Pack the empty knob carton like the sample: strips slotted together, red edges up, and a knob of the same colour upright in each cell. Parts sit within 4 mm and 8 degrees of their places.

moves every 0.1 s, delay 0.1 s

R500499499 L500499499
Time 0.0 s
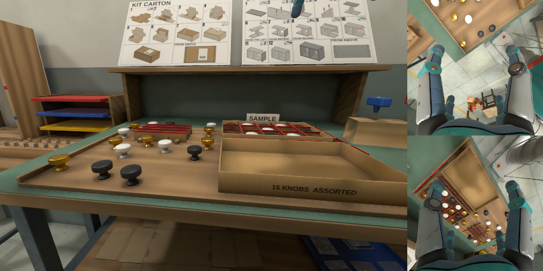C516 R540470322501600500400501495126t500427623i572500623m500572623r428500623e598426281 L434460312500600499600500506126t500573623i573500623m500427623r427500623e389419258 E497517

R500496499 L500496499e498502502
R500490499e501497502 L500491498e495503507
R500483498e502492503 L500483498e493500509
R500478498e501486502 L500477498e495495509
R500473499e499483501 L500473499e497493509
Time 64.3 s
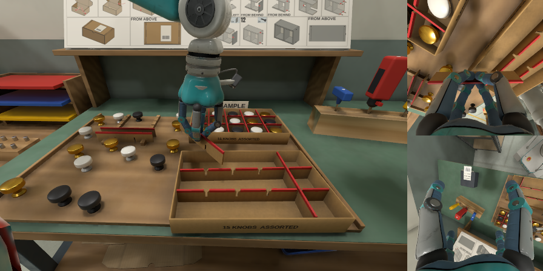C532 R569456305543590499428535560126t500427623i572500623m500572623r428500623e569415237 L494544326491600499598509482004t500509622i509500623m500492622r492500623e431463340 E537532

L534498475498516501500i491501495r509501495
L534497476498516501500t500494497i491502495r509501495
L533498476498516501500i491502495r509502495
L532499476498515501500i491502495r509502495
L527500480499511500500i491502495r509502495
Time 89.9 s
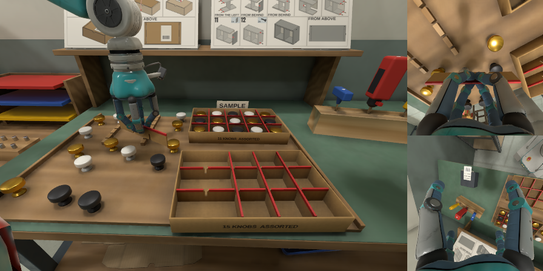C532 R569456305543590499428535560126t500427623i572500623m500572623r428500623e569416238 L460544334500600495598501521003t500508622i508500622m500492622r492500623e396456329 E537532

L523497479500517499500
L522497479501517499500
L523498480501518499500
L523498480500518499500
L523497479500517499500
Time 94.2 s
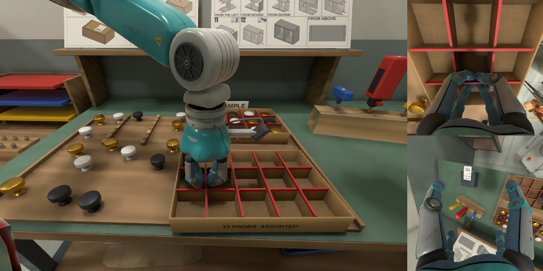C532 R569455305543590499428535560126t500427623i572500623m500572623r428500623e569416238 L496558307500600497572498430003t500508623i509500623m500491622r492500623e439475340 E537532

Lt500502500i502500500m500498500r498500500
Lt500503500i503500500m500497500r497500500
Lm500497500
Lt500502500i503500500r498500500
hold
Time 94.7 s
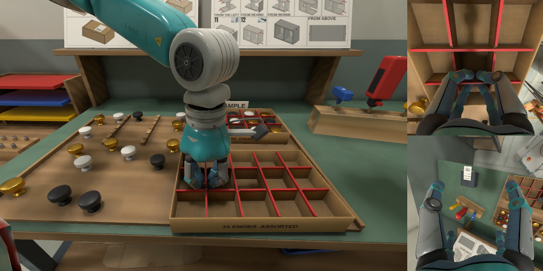C532 R569455305543590499428535560126t500427623i572500623m500572623r428500623e569415238 L496558307500600497572498430010t500512623i512500623m500488623r488500623e439475340 E537532

Lt500501500r498500500
Lt500502500m500499500
Li501500500
hold
hold
hold
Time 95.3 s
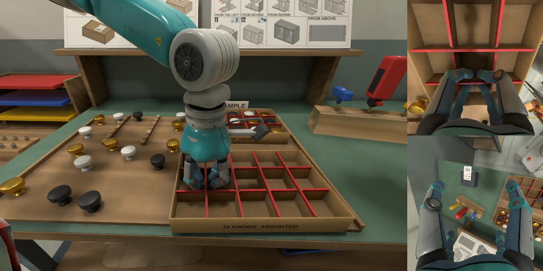C532 R569455305543590499428535560126t500427623i572500623m500572623r428500623e569416238 L496558307500600497572498430014t500514623i514500623m500487623r486500623e439475340 E537532

R499494499e500496500 L500495500e498499499
R499488499e500489500 L500488500e495498499
R499481499e500483500 L499481500e493495498
R499476499e499481501 L499476499e492491498
R500472499e498480501 L500473499e493488498
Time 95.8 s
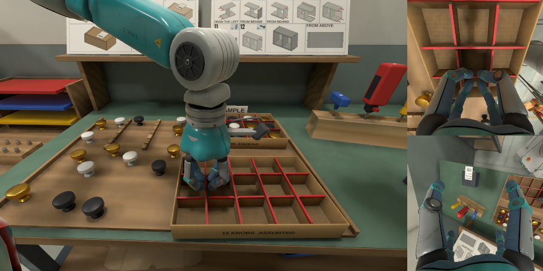C532 R573460305543590499428535560126t500427623i572500623m500572623r428500623e573421237 L500562307500600497572498431014t500514623i514500623m500487623r486500623e440484339 E537532

R500476499e499481500 L500476499e495487498
R500479499e500481500 L499478499e496486498
R499480499e500481500 L499480499e497487498
R499480499e500481501 L500480500e497487498
R499479499e500482501 L500479499e497487498
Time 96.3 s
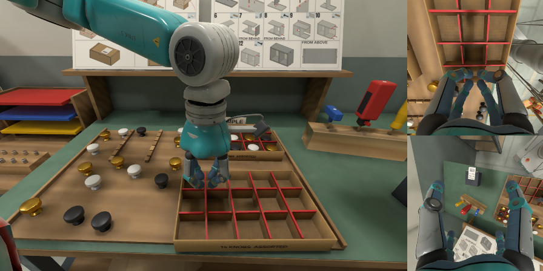C531 R575458304543590498429535561126t500427623i572500623m500572623r428500623e574421236 L503560307500600497571498429014t500514623i514500623m500487623r486500623e441487339 E537532

R500479499e500482501 L500479499e497487498
R500480499e500482501 L499481499e497487498
R499480499e500482501 L499481499e497488498
R499483499e502483501 L500483500e497491497
R500489499e503487501 L500489500e497496497
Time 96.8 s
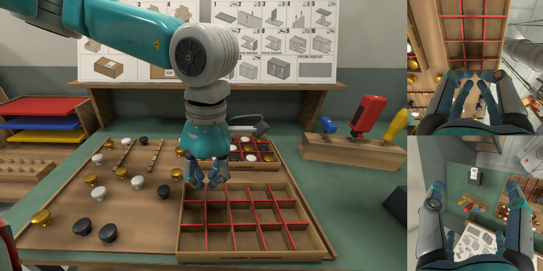C532 R573458305543590498428535560126t500427623i572500623m500572623r428500623e572421238 L500560307500600497571498430014t500514623i514500623m500487623r486500623e437490338 E537532

Re502494501 Le497501497
L499499499
hold
R499498499
hold
L498499501t500501500i501500500m500498500r498500500
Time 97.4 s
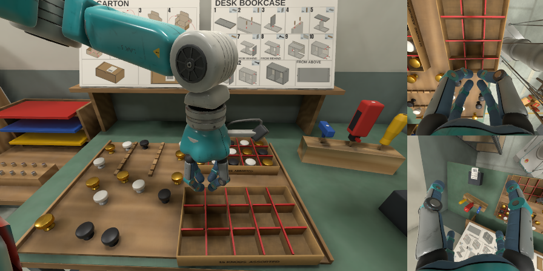C532 R572460303543590498428535560126t500427623i572500623m500572623r428500623e573421236 L500562305500600497571498430014t500514623i514500623m500487623r486500623e435492335 E537532

L496502506
L492506511t500503500i504500500m500496500r496500500
L489509515r497500500
L486512520501500499500t500505500i506500500m500494500r495500500
L484514525
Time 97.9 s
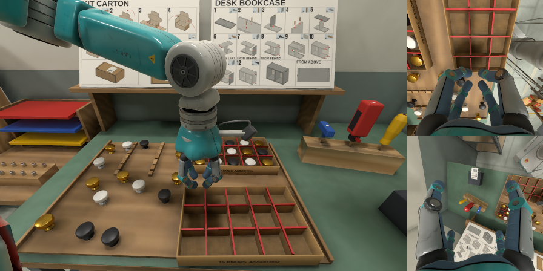C532 R572460303543590498428535560126t500427623i572500623m500572623r428500623e572421236 L496565311500600497571498430020t500517623i517500623m500483623r483500623e431492335 E537532

L481516527501500500500t500507500i506500500m500493500r493500500
L480517529r495500500
L480518529501500500500t500507500i507500500m500493500r493500500
L481517529
L482516527501500500500t500504500r496500500
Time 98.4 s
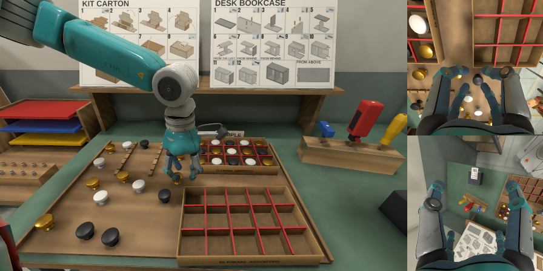C532 R572459303543590498428535560126t500427623i572500623m500572623r428500623e572421236 L486575326500600499571499430037t500526623i525500623m500475622r475500623e421492333 E537532

L484514524
L487513518501500500500
L491511513i501500500r499500500
L494508508
L498506503
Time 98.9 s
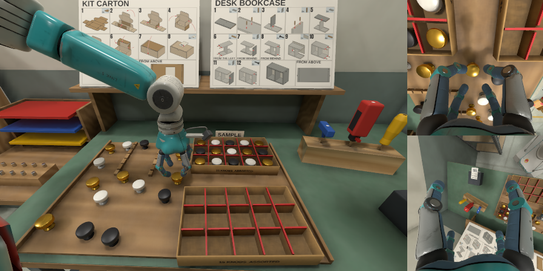C532 R572459303543590498428535560126t500427623i572500623m500572623r428500623e572421236 L479583337500600500571500430043t500528623i528500623m500472623r472500623e417493332 E537532

L500504500
L500502500
hold
hold
hold
L499506500t500499500i499500500m500501500r502500500
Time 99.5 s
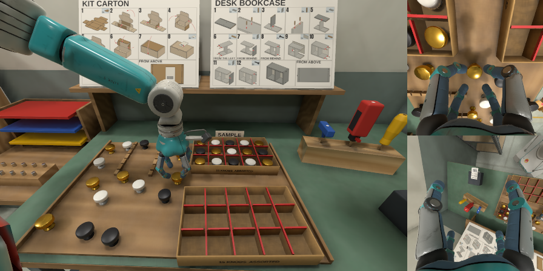C532 R572459303543590498428535560126t500427623i572500623m500572623r428500623e572421236 L478585338500600500571500430043t500529623i528500623m500472623r472500623e417494332 E537532

L498513501t500496499i493500498m500506498r507500498
L498514500t500499500i499500500m500501500r502500500
L499511499t500496499i494500499m500506499r506500498
L500506499t500500501i500500501m500499500r501500500
Lt500496499i495500499m500505499r506500499
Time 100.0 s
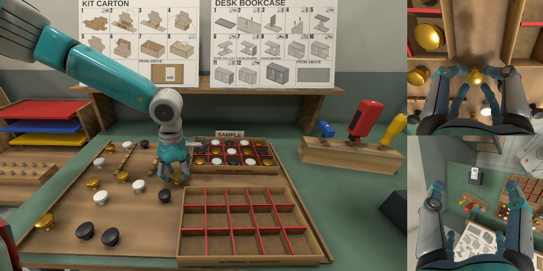C532 R572459303543590498428535560126t500427623i572500623m500572623r428500623e572421236 L478591338500600500571500430037t500526622i525500622m500475622r476500622e418498331 E537532

Lt500501501i503500501m500497501r497500501
Lt500497501i498500501m500501502r501500502
Lt500497501i502500501m500502502r497500501
Lt500495500
Lt500494500m500505500
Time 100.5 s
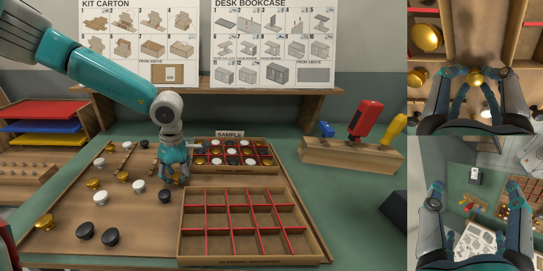C532 R572459303543590498428535560126t500427623i572500623m500572623r428500623e572421236 L478592338500600500571500430033t500523623i524500623m500476623r477500623e418498331 E537532

L499499500t500498499i497500499m500503498r503500499
Lt500495497i491500497m500509496r509500497
Lt500495497i490500497m500511496r510500497
Lt500494497m500510496
Lr506500498
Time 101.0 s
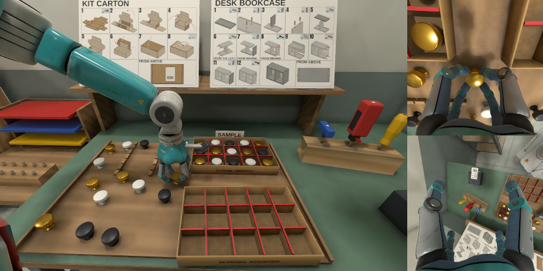C532 R572459303543590498428535560126t500427623i572500623m500572623r428500623e572421236 L478592338500600500571500430029t500521623i522500623m500478623r479500622e418498331 E537532

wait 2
L500490499
L500482499
L500477499
L501478498e498485504
L506481498
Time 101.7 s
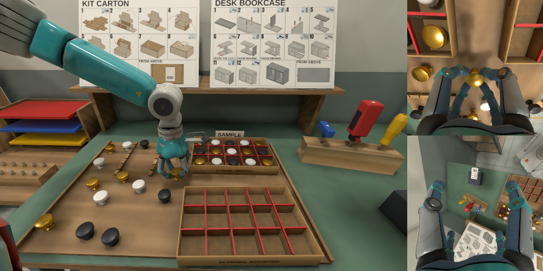C532 R572459303543590498428535560126t500427623i572500623m500572623r428500623e572421236 L478586338500600500571500430029t500521623i522500623m500479623r479500622e417495332 E537532

L513486496
L521491493
L527494491
L535496489
L543497487
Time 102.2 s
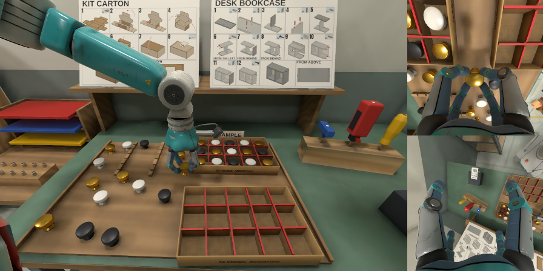C532 R572460303543590498428535560126t500427623i572500623m500572623r428500623e572421236 L487580336500600500571500430029t500521623i522500623m500479623r479500622e423493334 E537532

L547497486
L548497486
L549497485
L548497485
L548497485
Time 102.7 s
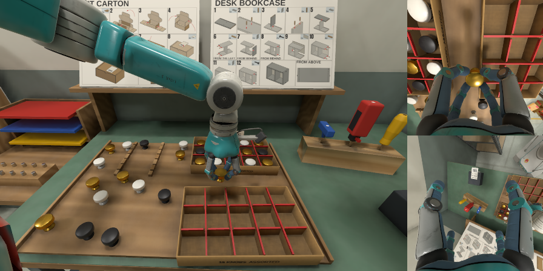C532 R572460303543590498428535560126t500427623i572500623m500572623r428500623e572421236 L512579329500600500571500430029t500521623i522500623m500479623r479500622e445499333 E537532

L548497485
L546497486
L543498487
L536499488
L527500491
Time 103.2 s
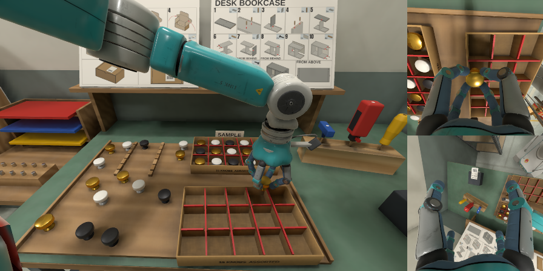C532 R572460303543590498428535560126t500427623i572500623m500572623r428500623e572421236 L538579322500600500571500430029t500521623i522500623m500479623r479500622e470502325 E537532

L517501495
L508503497
L503503498
L500502499
hold
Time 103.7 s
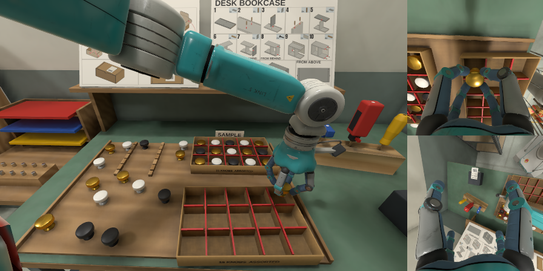C532 R572460303543590498428535560126t500427623i572500623m500572623r428500623e572421236 L547581319500600500571500430029t500521623i522500623m500479623r479500622e479503319 E537532

hold
hold
L499507500
L499514501
L499516501
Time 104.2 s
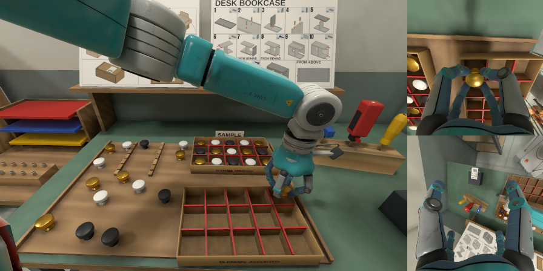C532 R572460303543590498428535560126t500427623i572500623m500572623r428500623e572421236 L547584320500600500571500430029t500521623i522500623m500479623r479500622e479504318 E537532

L499514500
L499509499500500500500
L500504499t500496499i495500498m500507497r505500498
L500499499t500499499i498500499m500502499r502500499
Lt500501500i501500500m500499500r499500500
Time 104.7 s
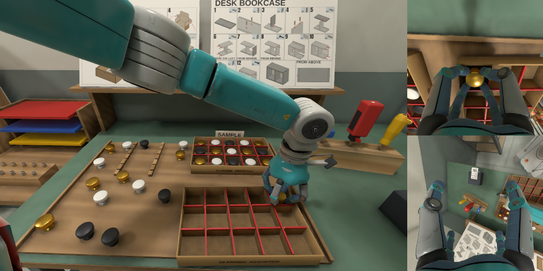C532 R572460303543590498428535560126t500427623i572500623m500572623r428500623e572421236 L547589320500600500571500430029t500521623i522500623m500478623r479500622e481507315 E537532

L499497500t500502500i502500500m500498500r498500500
hold
hold
Lt500501500m500499500
Lm500499500
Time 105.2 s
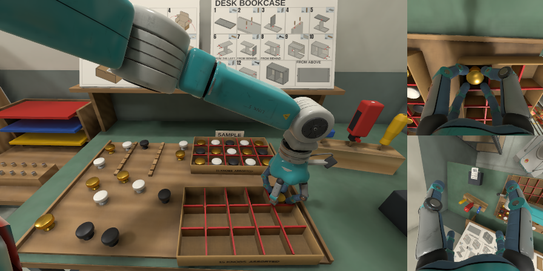C532 R572460303543590498428535560126t500427623i572500623m500572623r428500623e572421236 L547589320500600500571500430033t500523623i524500623m500476623r477500622e480507315 E537532

Lt500501500r499500501
L500497500
L500490500
L499484500
L495484503
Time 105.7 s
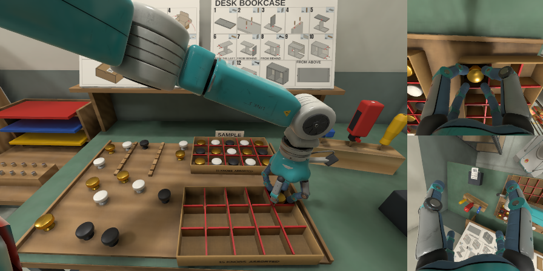C532 R572460303543590498428535560126t500427623i572500623m500572623r428500623e572421236 L547587320500600500571500430035t500524623i524500623m500476623r476500623e480506316 E537532

L489487509t500501500i501500500m500499500r499500500
L481492516
L473496523t500501500m500499500
L466498529r499500500
L461498534t500501500i501500500m500499500r499500500
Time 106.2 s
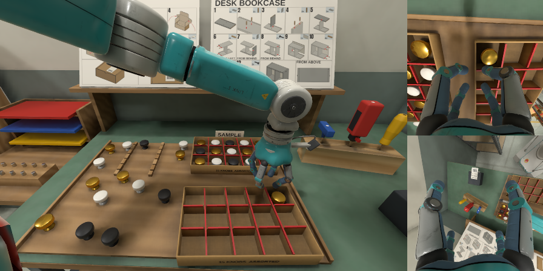C532 R572460303543590498428535560126t500427623i572500623m500572623r428500623e572421236 L537582329500600500571500430037t500525623i525500623m500475623r475500623e472503323 E537532

L459499536r499500500
L460499536t500501500i501500500m500499500r499500500
L460499535m500499500r499500500
L459498535t500501500i501500500m500499500r499500500
L459499536m500499500r499500500
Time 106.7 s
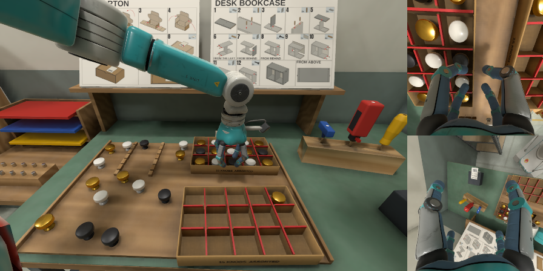C532 R572460303543590498428535560126t500427623i572500623m500572623r428500623e572421236 L515582348500600500571500430039t500526623i526500623m500474623r474500623e453500331 E537532

L459499536t500501500i501500500m500499500r499500500
L459499536i501500500r499500500
L459499536t500501500i501500500m500499500r499500500
L461499535i501500500r499500500
L462499533
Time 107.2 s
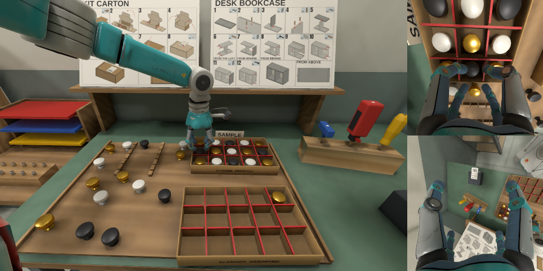C532 R572460303543590498428535560126t500427623i572500623m500572623r428500623e572421236 L493582368500600500571500430042t500528623i527500623m500473623r473500623e439497334 E537532

L467500528
L474501522
L484504513
L491505507
L497504502
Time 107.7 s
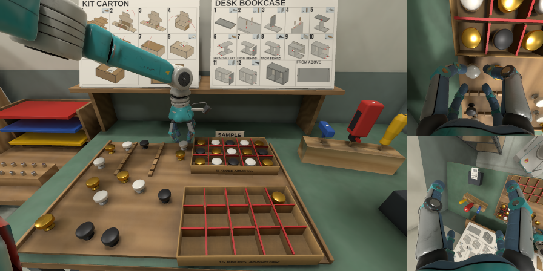C532 R572460303543590498428535560126t500427623i572500623m500572623r428500623e572421236 L479584380500600500571499430042t500528623i528500623m500472623r472500623e434498333 E537532

L500502500
hold
L499499499
hold
hold
L498506500m500501500r501500500
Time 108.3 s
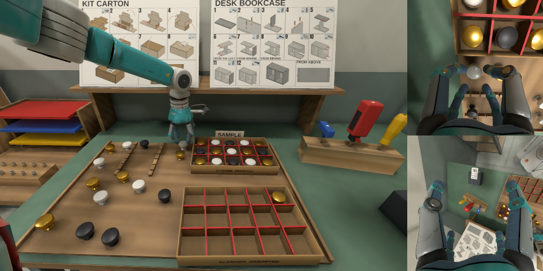C532 R572460303543590498428535560126t500427623i572500623m500572623r428500623e572421236 L479585381500600500571500430042t500528623i528500623m500472623r472500623e435499333 E537532

L496513501t500496499i495500499m500506498r507500498
L497514500t500498500i498500500m500502500r502500500
L499511500t500496499i495500499m500505498r505500498
Lt500500501i501500501m500498501r498500501
Lt500501500
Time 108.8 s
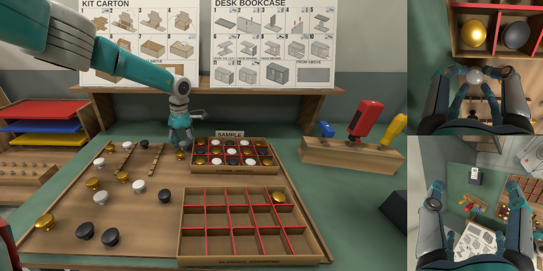C532 R572460303543590498428535560126t500427623i572500623m500572623r428500623e572421236 L478591381500600500571500430037t500525623i525500623m500475623r476500623e438503332 E537532

L499499499
Lt500495500i495500500m500504500r505500500
Lt500495500m500505500
Li494500500m500505500
Lt500501500i500500499m500505500r505500500
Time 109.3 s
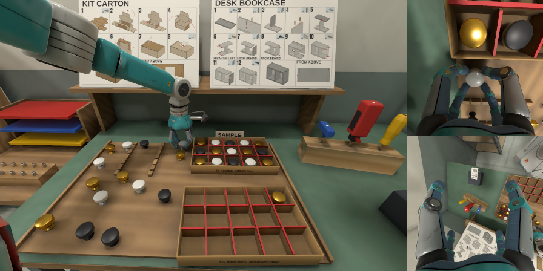C532 R572460303543590498428535560126t500427623i572500623m500572623r428500623e572421236 L478592381500600500571500430033t500523623i524500624m500477623r477500623e438503331 E537532

Lt500498499i497500499m500502499r502500499
Lt500494498i492500497m500507497r507500497
Li490500497
Lt500495499i492500498m500505498r506500498
Lm500505498
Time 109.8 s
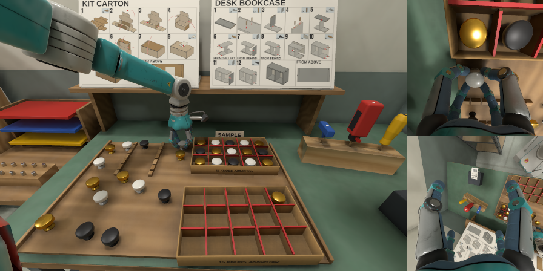C532 R572460303543590498428535560126t500427623i572500623m500572623r428500623e572421236 L478592381500600500571500430030t500522623i522500623m500479623r479500623e438503331 E537532

hold
Lt500496498i493500497
hold
hold
L500490500
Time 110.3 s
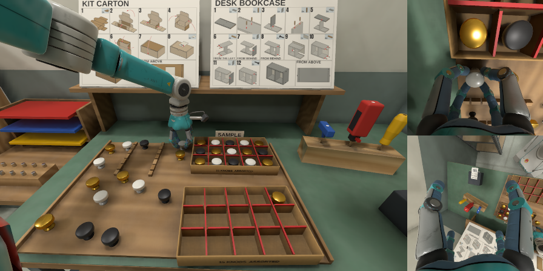C532 R572460303543590498428535560126t500427623i572500623m500572623r428500623e572421236 L478592381500600500571500430030t500522623i522500623m500479623r479500623e438503331 E537532

L500482500
L500477499
L500478497
L504481494
L508486490
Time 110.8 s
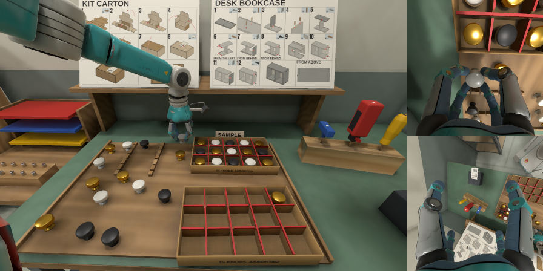C532 R572460303543590498428535560126t500427623i572500623m500572623r428500623e572421236 L478583381500600500571500430030t500522623i522500623m500479623r479500623e434498333 E537532

L514491485
L519494479
L524496472
L529497466500501500500
L532497463
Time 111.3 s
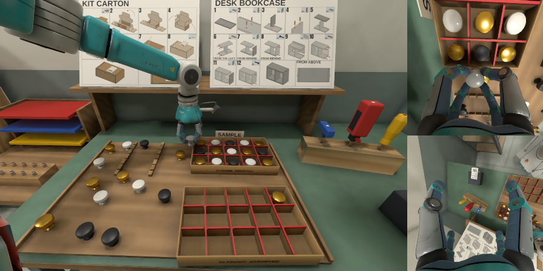C532 R572460303543590498428535560126t500427623i572500623m500572623r428500623e572421236 L488580370500600500571500430030t500522623i522500623m500479623r479500623e433495334 E537532

L533497462
L534498462
L534498461
L533497461
L533497461
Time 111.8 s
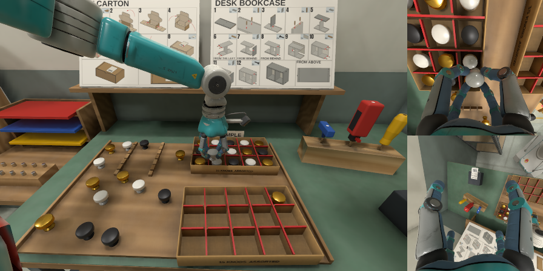C532 R572460303543590498428535560126t500427623i572500623m500572623r428500623e572421236 L507579349500600500571500429030t500522623i522500623m500479623r479500623e441496334 E537532

L534497461
L533497462
L532498463
L530498465
L525499470
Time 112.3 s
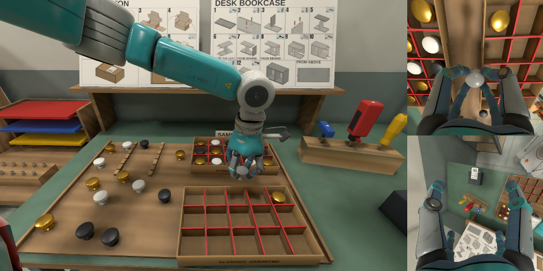C532 R572460303543590498428535560126t500427623i572500623m500572623r428500623e572421236 L525579329500600500571500429030t500522623i522500623m500479623r479500623e456500331 E537532

L519500477
L512502486
L506503492i493501498r506501497
L502503496
L500502499
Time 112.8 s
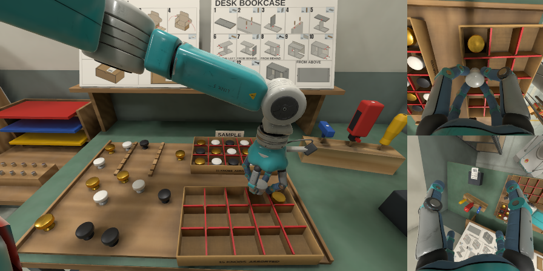C532 R572460303543590498428535560126t500427623i572500623m500572623r428500623e572421236 L533581320500600500571500429030t500522623i522500623m500479623r479500623e465502326 E537532

hold
Li493501497r506501498
hold
hold
L499506499500499500500
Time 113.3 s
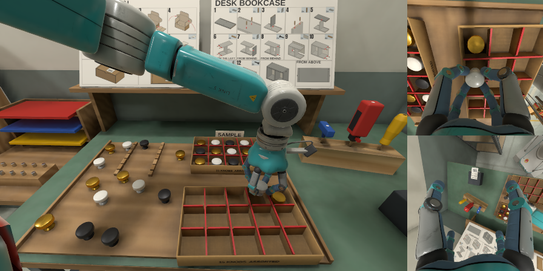C532 R572460303543590498428535560126t500427623i572500623m500572623r428500623e572421236 L533581320500600500571500429030t500522623i522500623m500479623r479500623e466503326 E537532

L499514499i493501497r506501498
L499516499i493501498r506501498
L499514499i493501498r506501498
L499509499i493501498r506501498
L500504499t500497499i495501498m500504499r504501499
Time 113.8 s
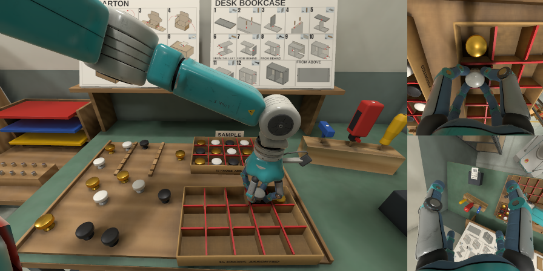C532 R572460303543590498428535560126t500427623i572500623m500572623r428500623e572421236 L533589320500600500571500430030t500522623i522500623m500479623r479500623e467506324 E537532

L500500499t500499500i498500500m500501500r501500500
L499498499t500501500i501500500m500499500r499500500
L499497500t500502500i502500500m500498500r498500500
hold
hold
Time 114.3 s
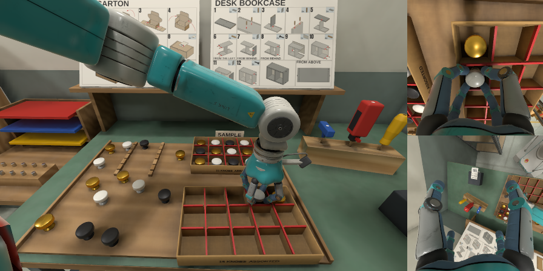C532 R572460303543590498428535560126t500427623i572500623m500572623r428500623e572421236 L533589320500600500571500430033t500524623i523500624m500477623r477500623e467507323 E537532

Li501500500
hold
L500497499
L500491499
L499485499i501500500m500499500r499500500
L494485500
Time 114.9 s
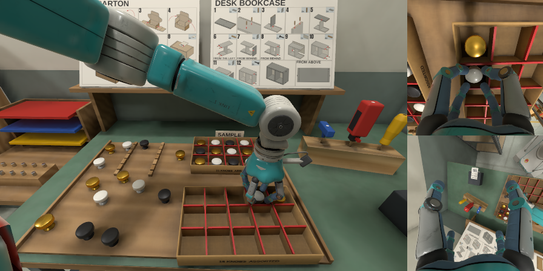C532 R572460303543590498428535560126t500427623i572500623m500572623r428500623e572421236 L533588320500600500571500430034t500524623i524500623m500477623r477500623e467506324 E537532

L487488500t500501500m500498500r498500500
L477492500
L468495501t500502500i501500500r498500500
L459497502m500499500
L452498502i502500500m500499500r498500500
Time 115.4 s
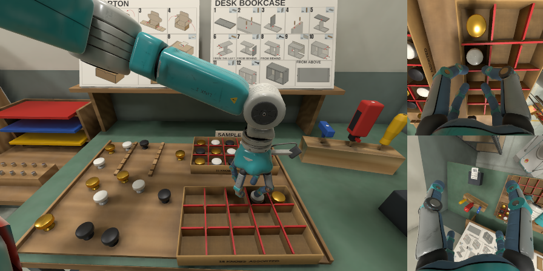C532 R572460303543590498428535560126t500427623i572500623m500572623r428500623e572421236 L524582320500600500571500430037t500525623i525500623m500475623r475500623e457502329 E537532

L448499501t500501500m500499500r499500500
L448499501t500501500i502500500m500498500r498500500
L448499502t500501500r499500500
L448500502t500502500m500498500r498500500
L450500501r499500500
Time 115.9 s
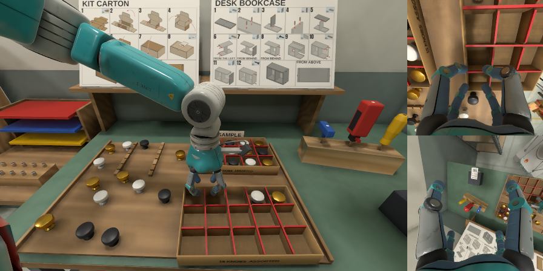C532 R572460303543590498428535560126t500427623i572500623m500572623r428500623e572421236 L496582321500600500571500430040t500527623i527500624m500473623r473500623e432498333 E537532

L453499501t500501500
L461500501
L471502501
L482504501
L491505500
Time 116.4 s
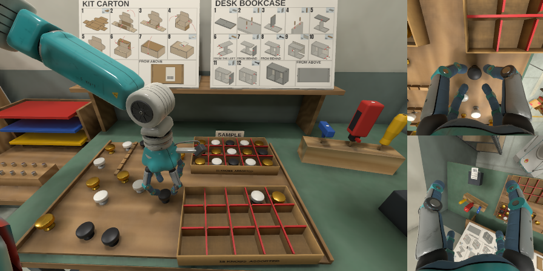C532 R572459303543590498428535560126t500427623i572500623m500572623r428500623e573421236 L474583322500600500571500430043t500528623i528500624m500472623r472500623e413492331 E537532

L496505500
L499503500
hold
hold
hold
